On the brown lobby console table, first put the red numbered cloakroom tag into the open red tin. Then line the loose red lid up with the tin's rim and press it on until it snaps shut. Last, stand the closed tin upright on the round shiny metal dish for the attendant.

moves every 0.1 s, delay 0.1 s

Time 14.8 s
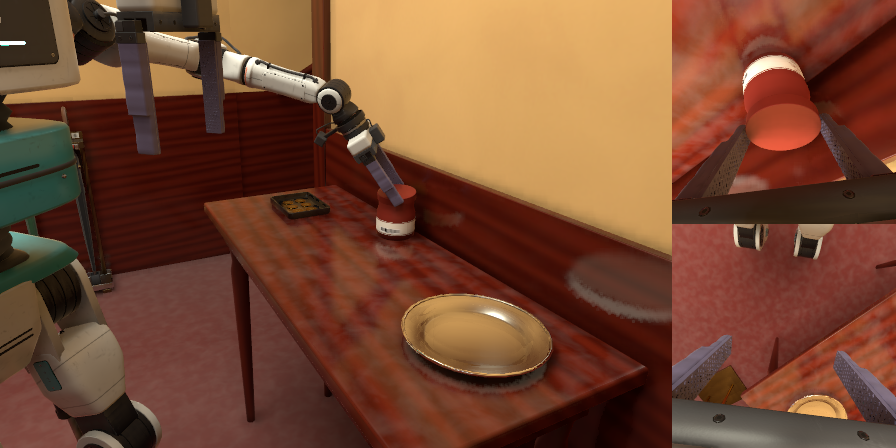C521 R451530403500600500533500594128e423476335 L535585523556583502512489599088e427511538

L501503501493500504500
L501504501493500504500
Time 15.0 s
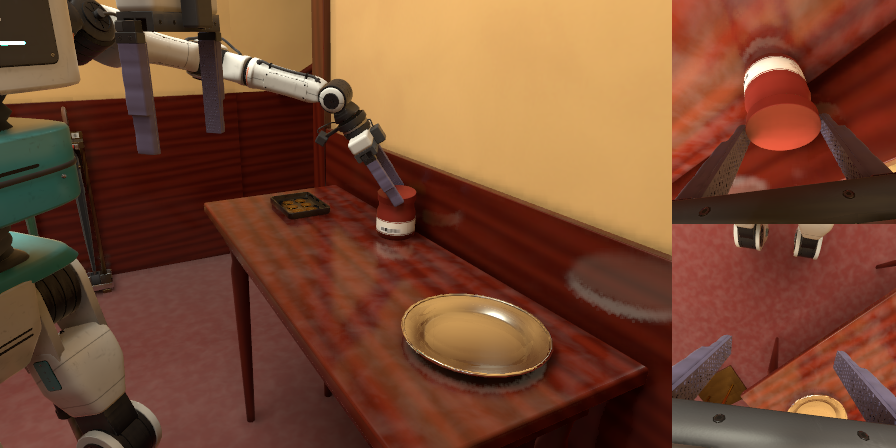C521 R451530403500600500533500594128e423476335 L536586524553584498513494599088e427512537

L500506500495500503500
L500509500497499501500
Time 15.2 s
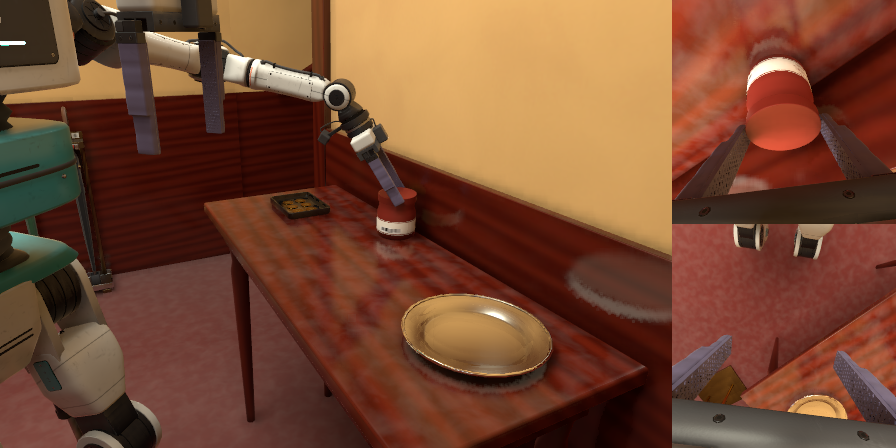C521 R451530403500600500533500594128e423476335 L536587524551586494513499599088e428514537

L501510500
L501509499500500500500
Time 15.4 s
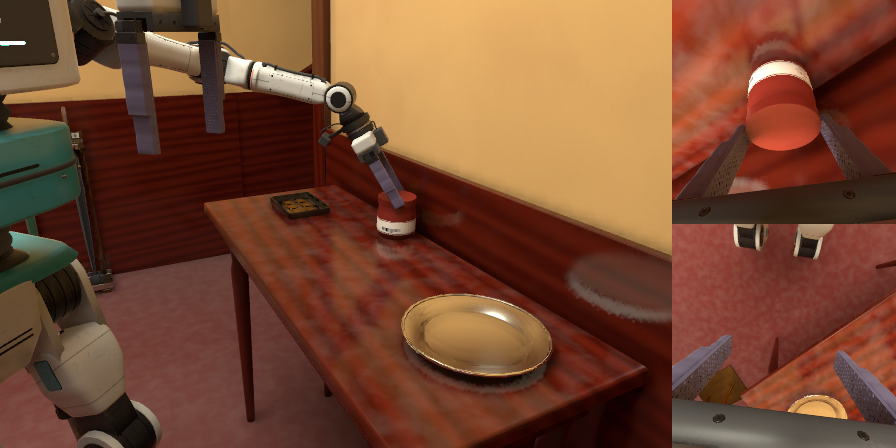C521 R451530403500600500533500594128e423476335 L536589524552585494512500599088e428514536

L501511499
hold
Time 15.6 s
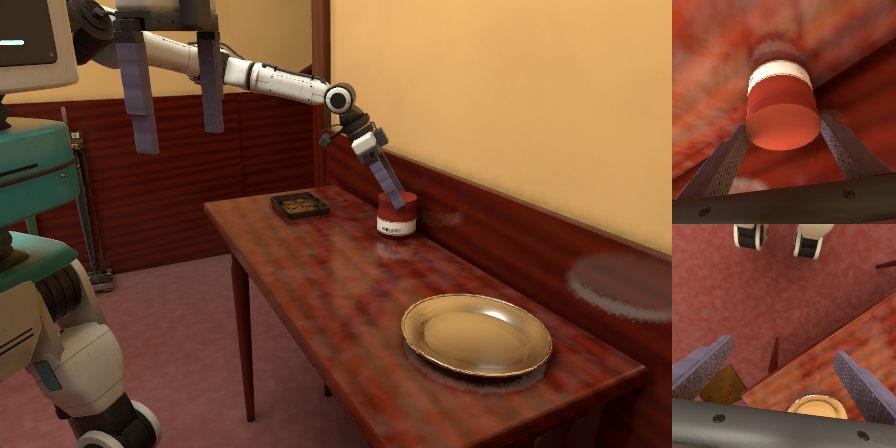C521 R451530403500600500533500594128e423476335 L536589524552585494512500599088e429515536

hold
L498505500
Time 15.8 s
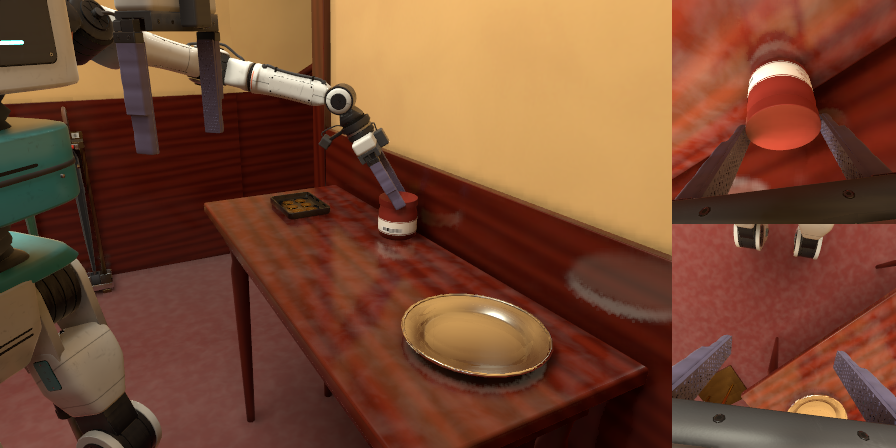C521 R451530403500600500533500594128e423476335 L536589524552585494512500599088e429515536

L497498500
L497490500
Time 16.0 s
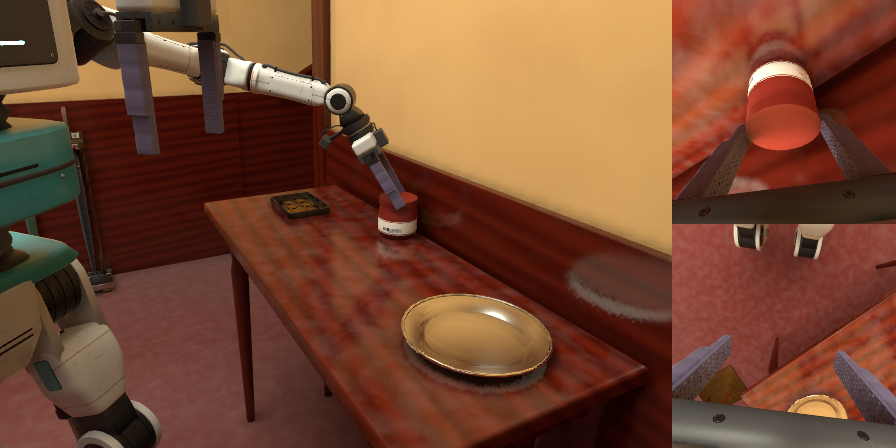C521 R451530403500600500533500594128e423476335 L536589524552585494512500599088e428514536

L499482500
L500486500
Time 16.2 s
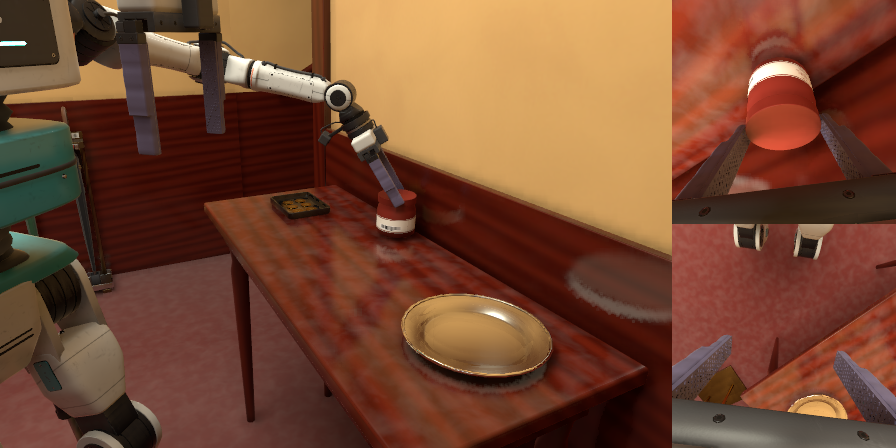C521 R451530403500600500533500594128e423476335 L536586524551586494512500599088e428514537

L500495500
L500499500
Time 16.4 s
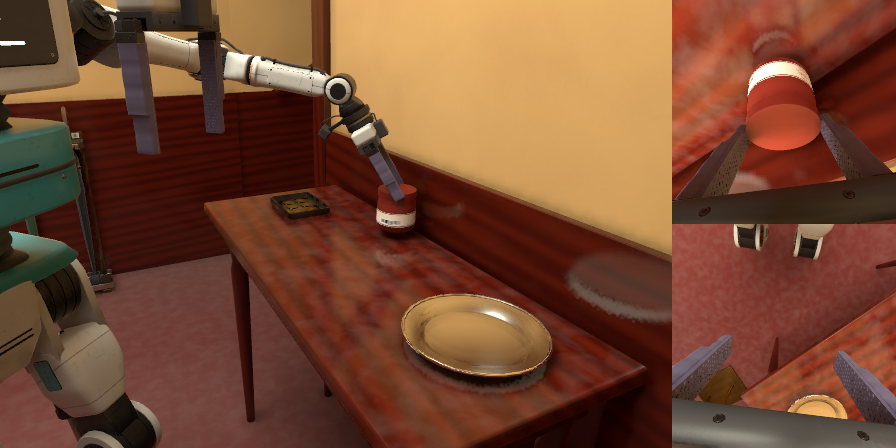C521 R451530403500600500533500594128e423476335 L536584524551586494512500599088e428512537

hold
hold
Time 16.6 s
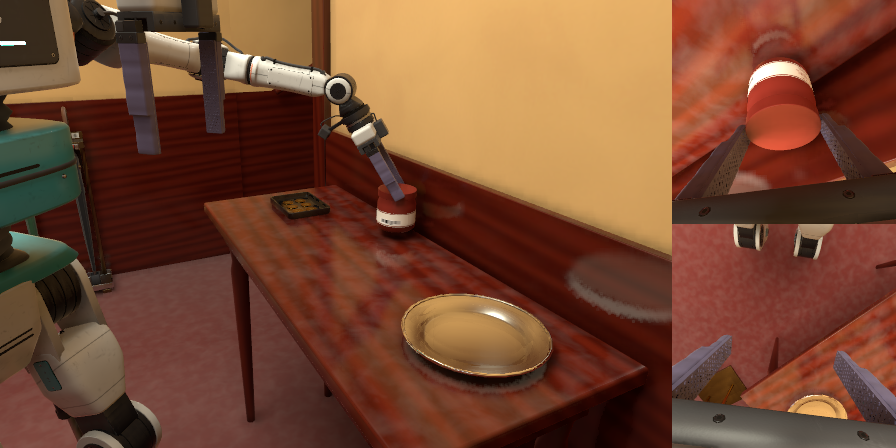C521 R451530403500600500533500594128e423476335 L535584524551586494512500599088e428512537

hold
hold
L501492491
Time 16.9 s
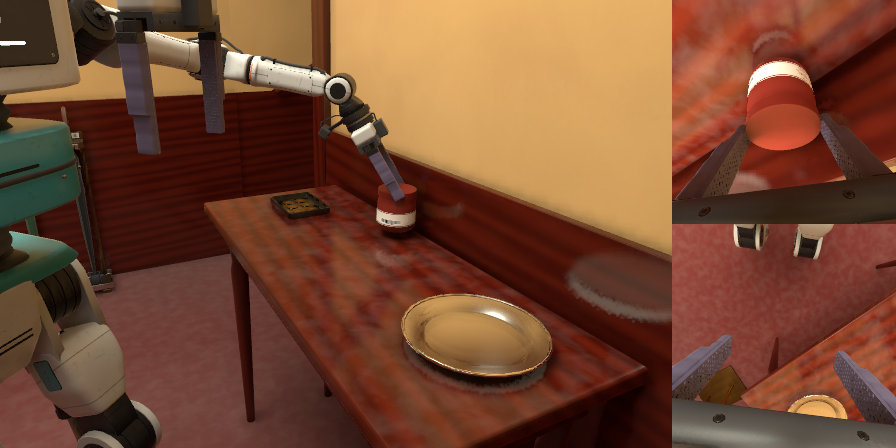C521 R451530403500600500533500594128e423476335 L536584524551586494512500599088e428512537

L503485481500501500500
L505486468500502500500
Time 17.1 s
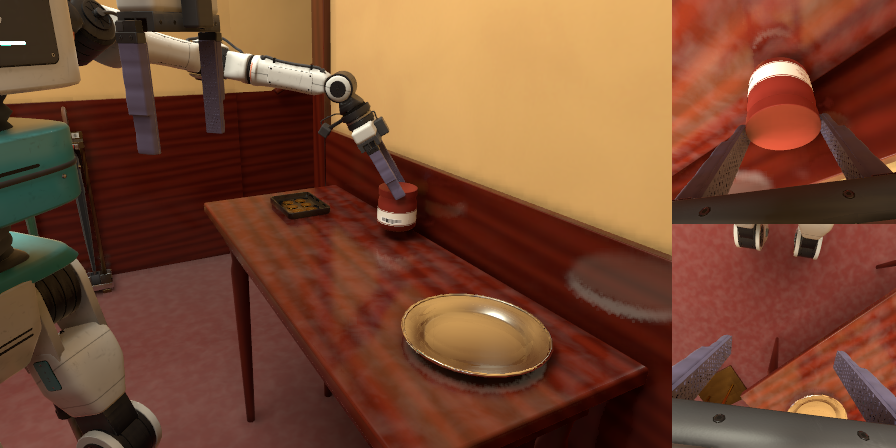C521 R451530403500600500533500594128e423476335 L536580520551586494513500599088e428512537

L507491456499503500500
L508496450500503500500
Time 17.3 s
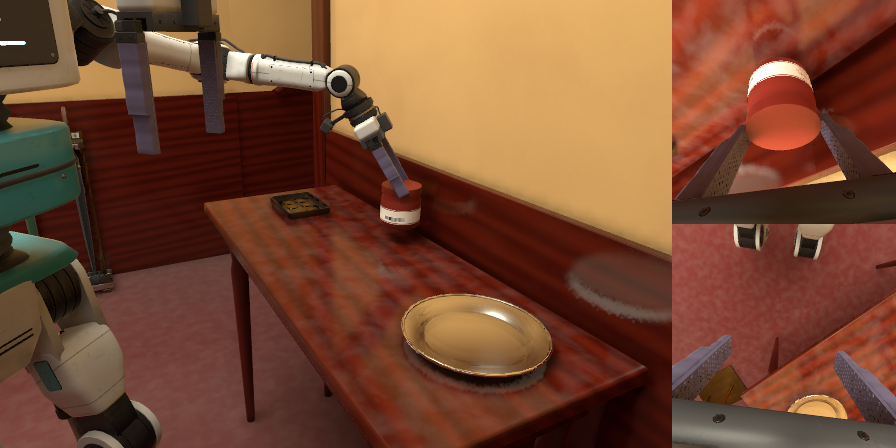C521 R451530403500600500533500594128e423476335 L538578510551586492515500599088e431514535

L509499449500503500500
L509500448500503500500e520514480
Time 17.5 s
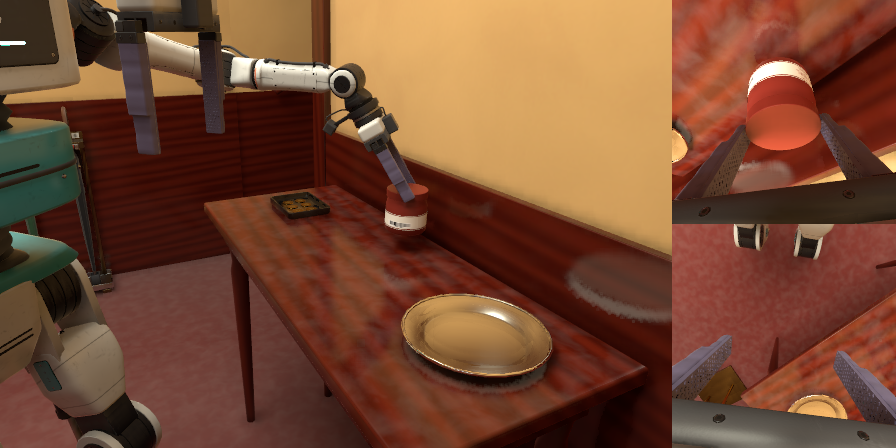C521 R451530403500600500533500594128e423476335 L539578502551586492516500599088e433516533

L508500448499503500500
L508499448499503499500
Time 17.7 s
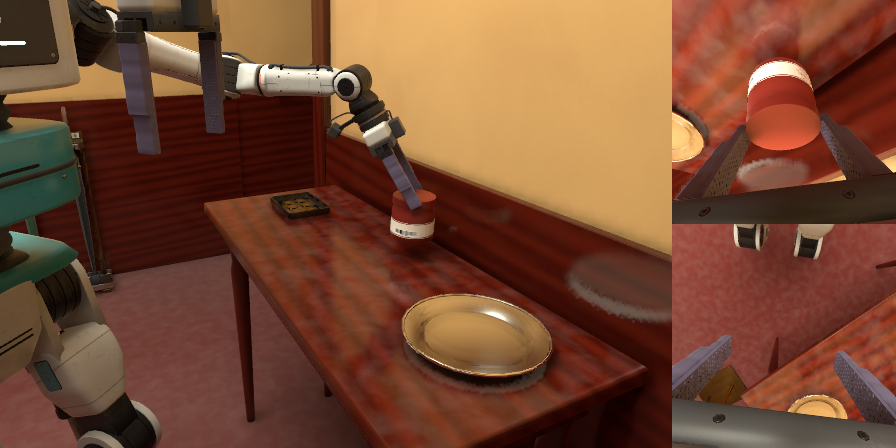C521 R451530403500600500533500594128e423476335 L541578487550586490519500598088e440521526

L508500449500503499500
L508500449500503500500
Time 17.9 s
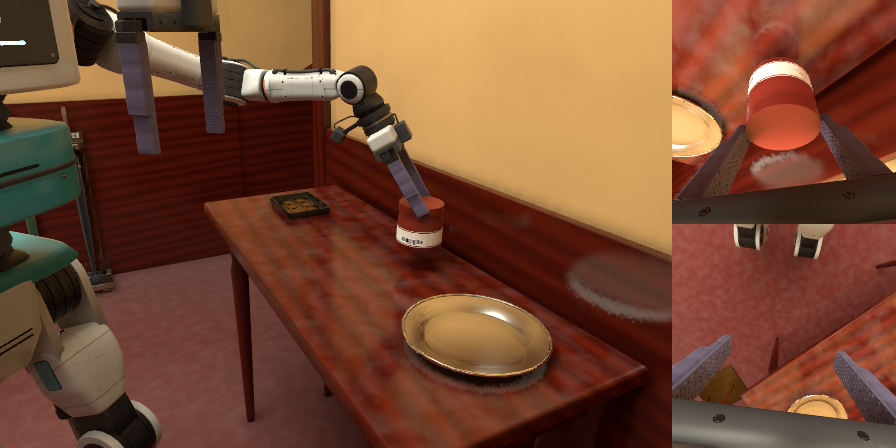C521 R451530403500600500533500594128e423476335 L543578476550586489521500598088e444524520

L509500448500503500500
L509500448500503500500
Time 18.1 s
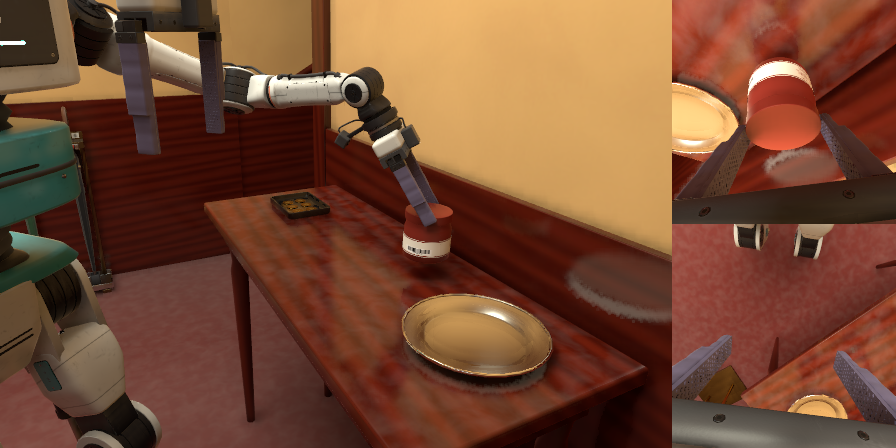C521 R451530403500600500533500594128e423476335 L545578467550586488523500597088e446526517

L508500449500503500500
L508499449499503499500
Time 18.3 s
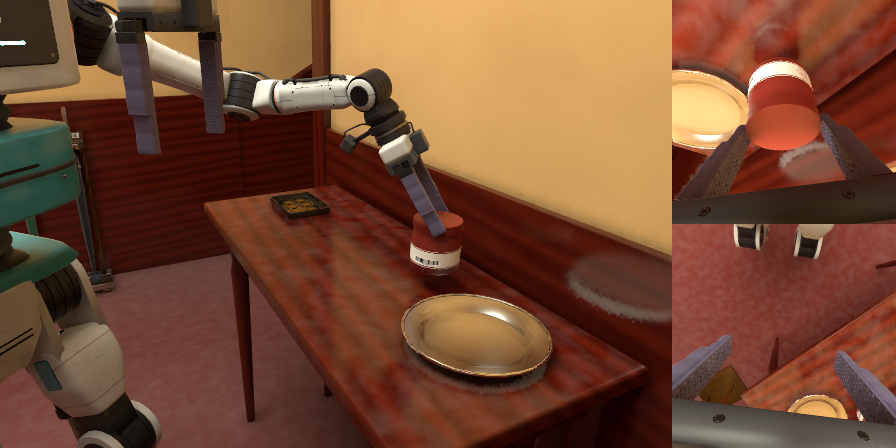C521 R451530403500600500533500594128e423476335 L547579453549586487526500597088e453529505

L508500448499503499500
L508500448500503500500
